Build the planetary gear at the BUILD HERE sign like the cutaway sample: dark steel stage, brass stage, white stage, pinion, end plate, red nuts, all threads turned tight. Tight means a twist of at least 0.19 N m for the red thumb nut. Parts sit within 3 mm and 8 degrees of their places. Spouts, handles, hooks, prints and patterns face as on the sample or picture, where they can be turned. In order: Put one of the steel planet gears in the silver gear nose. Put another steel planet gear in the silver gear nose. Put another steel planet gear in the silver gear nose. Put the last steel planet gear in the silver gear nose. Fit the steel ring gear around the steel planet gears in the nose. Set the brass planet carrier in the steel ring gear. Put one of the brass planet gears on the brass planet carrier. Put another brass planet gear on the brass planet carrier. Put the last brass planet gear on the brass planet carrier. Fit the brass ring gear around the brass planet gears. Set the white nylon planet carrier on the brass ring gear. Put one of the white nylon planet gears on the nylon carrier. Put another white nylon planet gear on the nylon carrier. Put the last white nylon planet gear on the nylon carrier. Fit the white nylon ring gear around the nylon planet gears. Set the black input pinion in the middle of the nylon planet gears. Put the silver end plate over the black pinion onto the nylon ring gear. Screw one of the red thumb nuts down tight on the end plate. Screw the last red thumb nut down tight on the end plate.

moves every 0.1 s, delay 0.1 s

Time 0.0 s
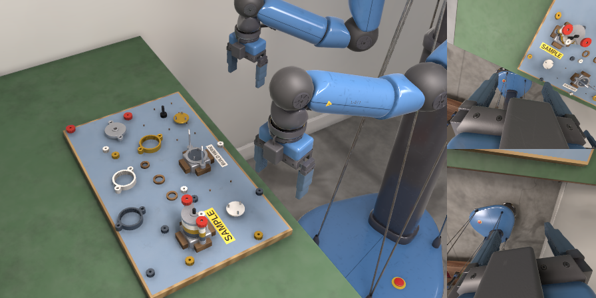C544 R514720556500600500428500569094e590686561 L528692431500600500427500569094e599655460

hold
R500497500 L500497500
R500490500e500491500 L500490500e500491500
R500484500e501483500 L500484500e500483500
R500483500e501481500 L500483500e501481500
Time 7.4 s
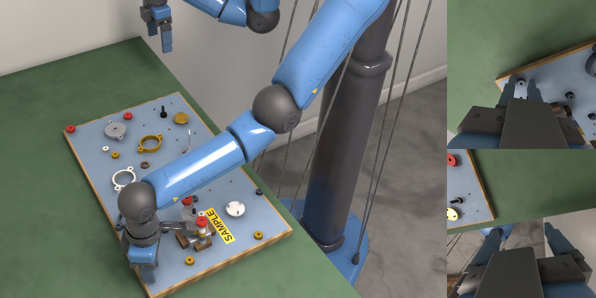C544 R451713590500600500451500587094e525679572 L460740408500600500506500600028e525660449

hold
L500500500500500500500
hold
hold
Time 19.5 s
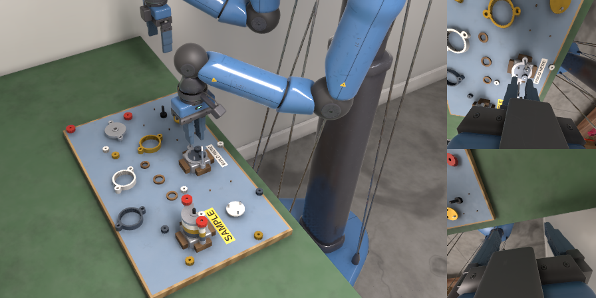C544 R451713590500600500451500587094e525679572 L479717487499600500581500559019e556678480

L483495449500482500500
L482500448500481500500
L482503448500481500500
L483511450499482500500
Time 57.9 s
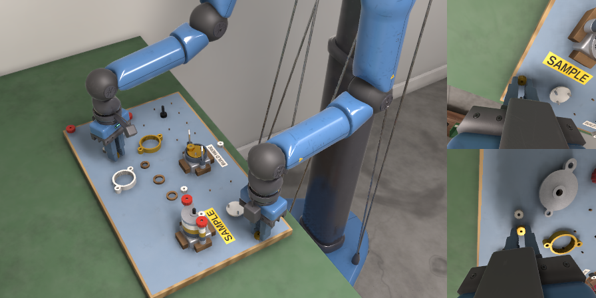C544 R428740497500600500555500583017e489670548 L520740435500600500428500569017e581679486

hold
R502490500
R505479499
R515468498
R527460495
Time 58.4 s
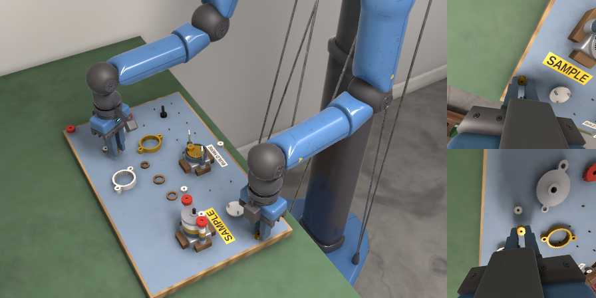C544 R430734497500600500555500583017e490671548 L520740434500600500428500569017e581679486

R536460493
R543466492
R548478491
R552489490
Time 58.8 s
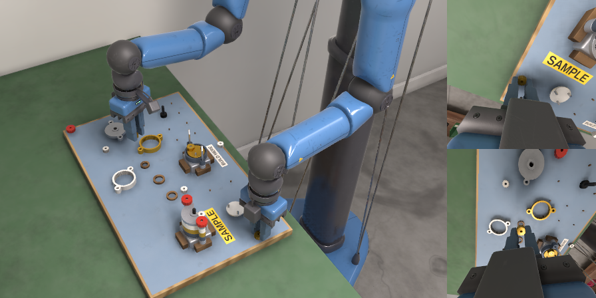C544 R449718493499600500555500583017e501675552 L520740435500600500428500569017e581679486

R554497490
R555500490
R553500490500499499500
R548500491
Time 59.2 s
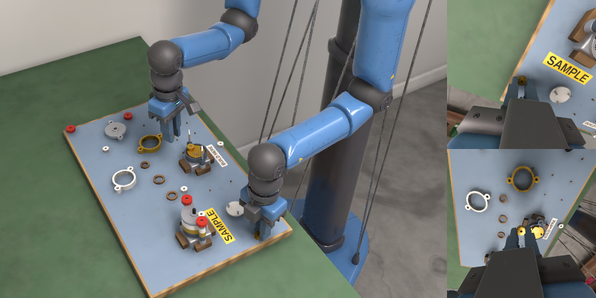C544 R469717490499600500555500583017e508677556 L520740434500600500428500569017e581679486

R533500493
R518500496
R507500499
hold
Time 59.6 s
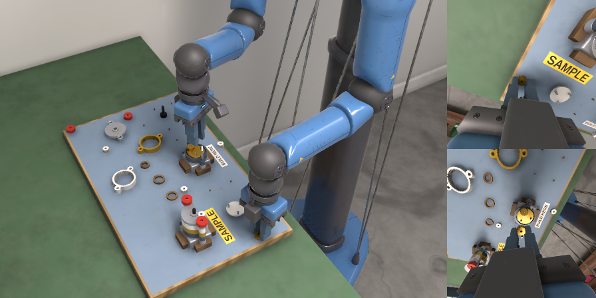C544 R482717487500600500555500584017e513678558 L520740434500600500428500569017e581679486

hold
hold
R500509499
R500517499
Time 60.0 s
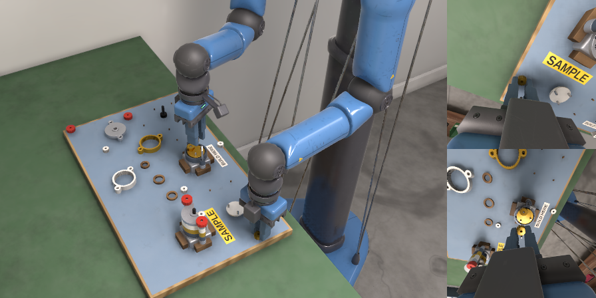C544 R482718487500600500555500584017e513678558 L520740435500600500428500569017e581679486

R500520500
R500519500
R500515501
R500510501
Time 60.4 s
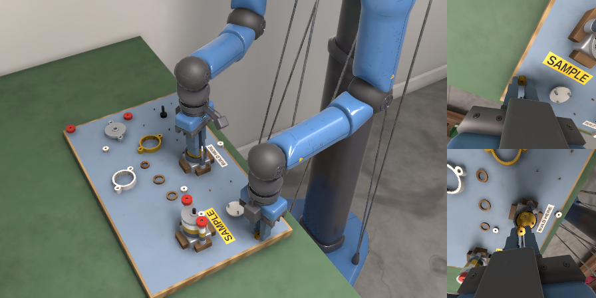C544 R482726487500600500555499584017e513678559 L520740434500600500428500569017e581679486

R500507500
R500506500
hold
R500501500
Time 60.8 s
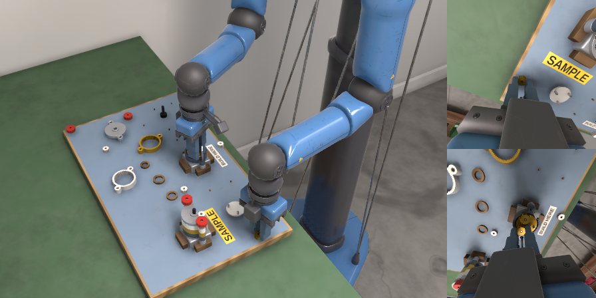C544 R482729487500600500555500584017e514678560 L520740435500600500428500569017e581679486

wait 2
R500500500500500500510
R500500500500500500504
R500496500 L500495501
R500488500 L499486502
R496476502 L495474508500501500500
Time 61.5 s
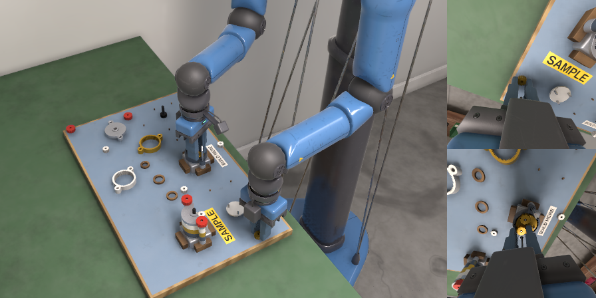C544 R482728487500600500555500584021e514678560 L520739435500600500428500569017e581679487

R490465507 L490463518500502500500
R479466513 L486459527500502500500
R467477519 L482461533501503499500
R459488524 L478467537501503499500
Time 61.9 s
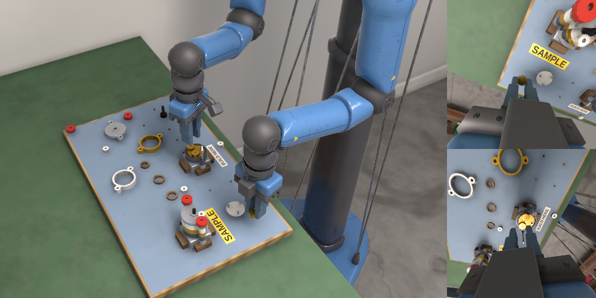C544 R477716490500600500555500584021e512678559 L516725442500600499429501571017e582679486

R456496525 L476477542501503500500
R455500526 L474487546501504500500
R455502526 L473495547501504500500
R458508524500500501500 L473499548501504500500
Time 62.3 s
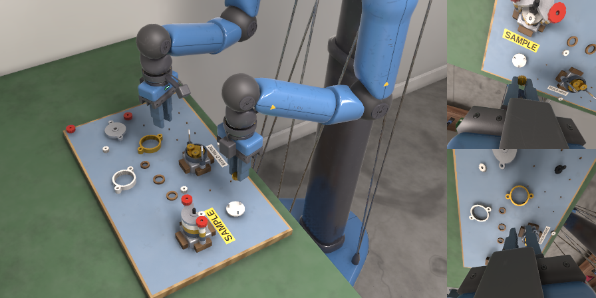C544 R456713502501600500555500584021e506677559 L504714462501600499434501575017e577679480

R461519522 L473500549500504501500
R470524518 L473500549500504501500
R482522511 L473501548501504500500
R492515504 L476506542501504500500
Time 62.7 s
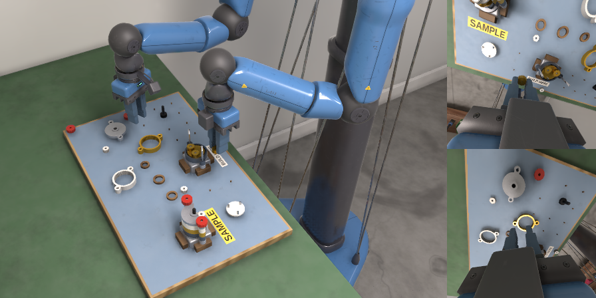C544 R442719510501600500555500584021e502677559 L494714480500600499438501578017e570679479

R498506501 L482514532501503500500
R500501500 L490519520
L496520508
L499515501
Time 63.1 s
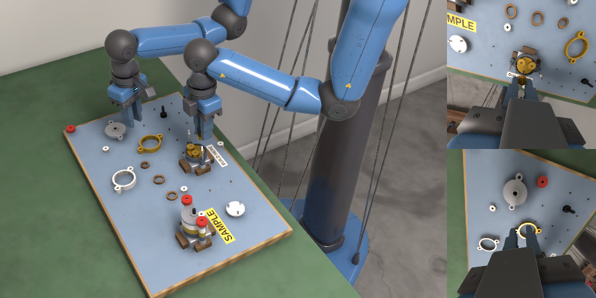C544 R439723512500600500555500584021e502677560 L486720495501600499441501581017e563679481

L500507500
L500502500
hold
hold
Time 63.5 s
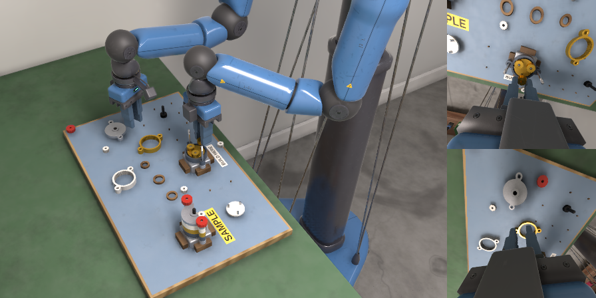C544 R439723511500600500555500584021e502677560 L486723495500600500441500581017e563679481

L500504500
L501509500
L501510500
L500508500500501501500
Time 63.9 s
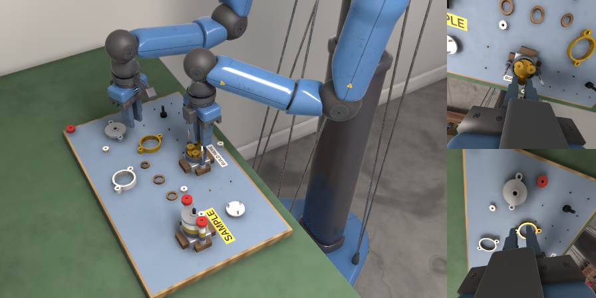C544 R439723511500600500555500584021e502677560 L486726495500600500441500581017e564679481

L500506500
L500506500500500500500
hold
hold
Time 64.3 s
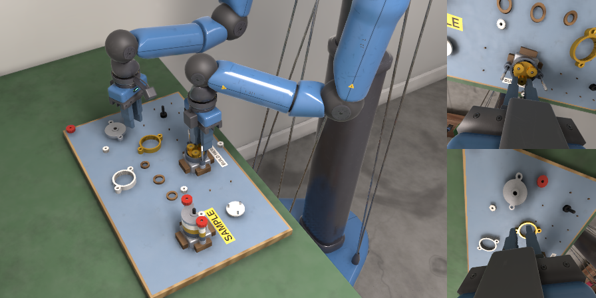C544 R439723511500600500555500584021e502677560 L486729495500600500441500581017e564679481

hold
L500500500500500500510
L500500500500500500504
R501499500500499500540 L500495500
R501500499500496500540 L500486500
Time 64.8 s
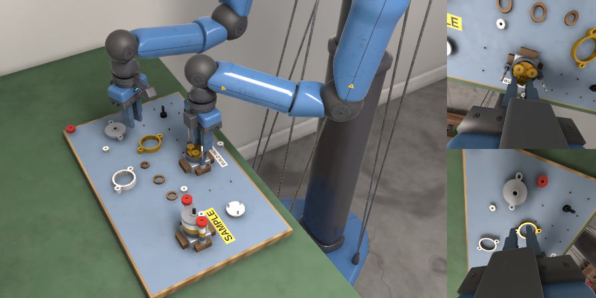C544 R440723511500600500554500584021e502677560 L486728495500600500441500581021e564679481

R503500499500491500540 L501476499500501500500
R505500499500487500540 L502467496500503500500
R506499499500484500540 L506469488500507500524
R506499498500483500531 L511481478500512500500
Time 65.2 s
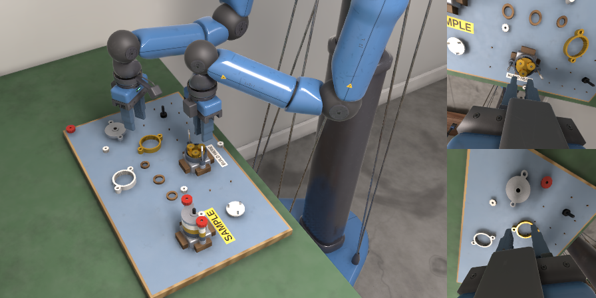C544 R441723511500600500538500592053e503677560 L487716492500600500446500584021e563679481

R506500498500483500500 L515492471500516499500
R507500498500483500500 L516497468500517499500
R507500498500482500500 L517500467500518500500
R506500498500482500500 L517500467499519500500
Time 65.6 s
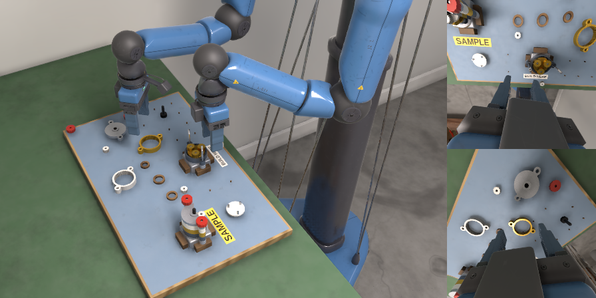C544 R444723510500600500512500599070e505677561 L494714479500600501469499595045e570679479

R506500498500483500500 L517500467499519500500
R506500499500483500500 L516500467499518500500
R506500499500483500500 L516506467500518500500
R506502498500483500500 L516516467500519499500
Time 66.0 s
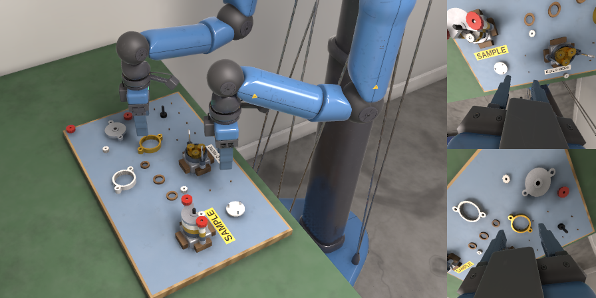C544 R446723509500600500489500599070e506678561 L500714466500600500493500600045e575679480

R506510498500483500500 L515528469499518500500
R505523499500485500500 L514538473499515500500
R504527499500489500500 L510536480499511500500
R502522499500493500500 L506526488499507500500
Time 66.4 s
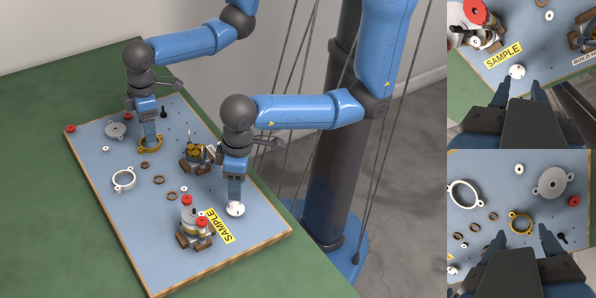C544 R449730509500600500466500594070e508678562 L507727453500600501518499598045e580679482

R501513500 L502515495
R500505500500499500500 L500506499500501500500
hold
L500500500
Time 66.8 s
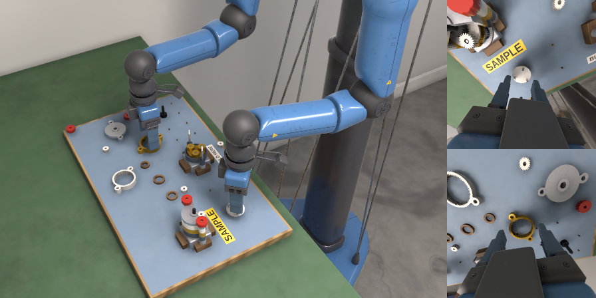C544 R449735508500600500461500592070e508678563 L508733451500600500522500597045e581679483

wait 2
R500507501 L500507500
R500514501500501500500 L500513500
R501513501 L500511500
R500507500 L500506500
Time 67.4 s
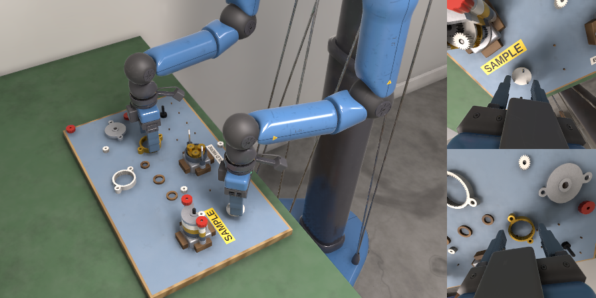C544 R449739509500600500462500592070e508678563 L508736451500600500522500598045e581679483

R500503500 L500503500
hold
hold
R500500500500500500460 L500499500499500500460
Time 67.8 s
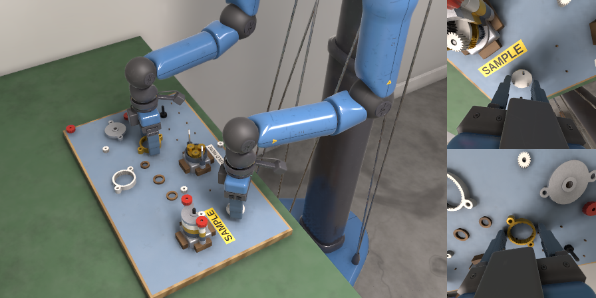C544 R449740509500600500462500592070e508678563 L508738451500600500522500598045e581679483

R500500500500500500460 L500500500499500500460
R500499500500500500460 L500500500500500500460
L500500500500500500460
R500500500500500500460
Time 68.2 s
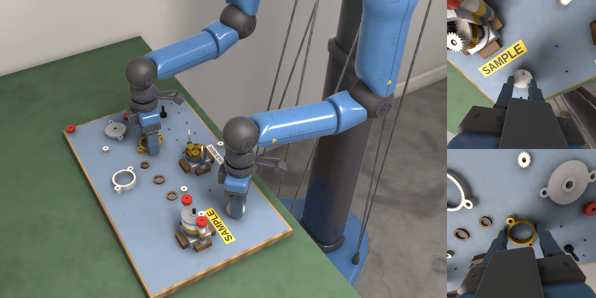C544 R449740509500600500462500592058e508678563 L508738451500600500522500598033e581679483

R500500500500500500490
R500500500500500500490
R500500500500500500490
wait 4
R502491499500498500500
R504480498500496500500
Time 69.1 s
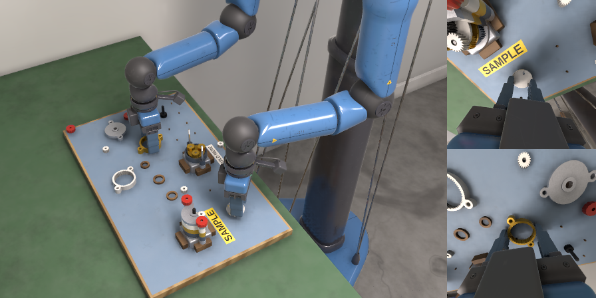C544 R449740509500600500462500592057e508678563 L508738451500600499522501598032e581679483

R507466496500492500500
R512455494500487500500
R515454492500483500500
R516460492500482500500
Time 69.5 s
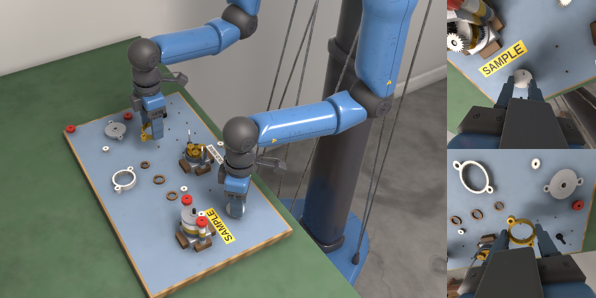C544 R454721506499600500445500584057e509678562 L508738451500600499522501598032e581679483

R516474491500482499500
R516488491500482499500
R516496491500481500500
R516498492500481500500
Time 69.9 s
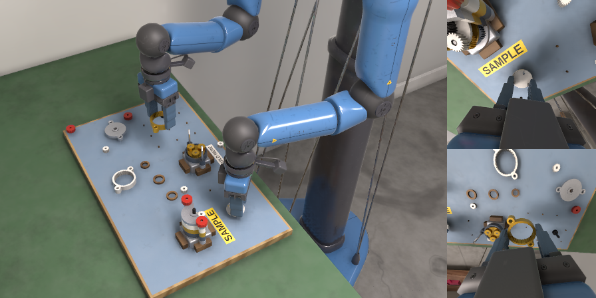C544 R460714503500600500426500568057e509678561 L508738451500600499522501598032e581679483

R516499492500482500500
R516500491500482500500
R517500491500481500500
R516499491500481500500
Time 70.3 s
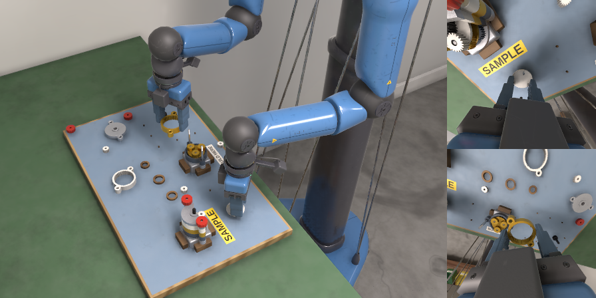C544 R467714499500600500410500544057e511678562 L508738451500600499522501598032e581679483

R516499491500482500500
R516500491500482500500
R516500491500481500500
R516499492500482500500
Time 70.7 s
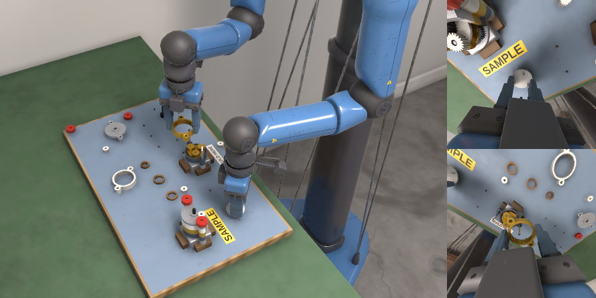C544 R474714495499600500401499517057e513678562 L507738451500600499522501598032e581679483

R515499493500484499500
R513500493500486499500
R508501495500490500500
R503502498499495500500
